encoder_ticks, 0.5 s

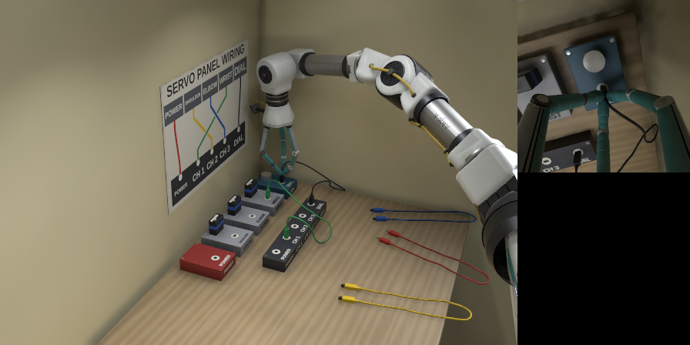R joints -40 127 8 39 -41 81 -68, 602 -689 826, -8 -5 -100, -83 -55 9, 1, tips 0 -6 199, 6 7 199, -5 2 199. Torso joints 170. Base. Camera 342 788 1587, 19 -87 -46, -98 -22 1
1596,3498,2139,2491,1582,2969,1275,1,0,-6,199,6,7,199,-5,2,199,170,0,0,2048

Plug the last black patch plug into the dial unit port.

1600,3498,2138,2493,1579,2969,1277,0,0,-3,197,6,7,198,-5,1,198,170,0,0,2048
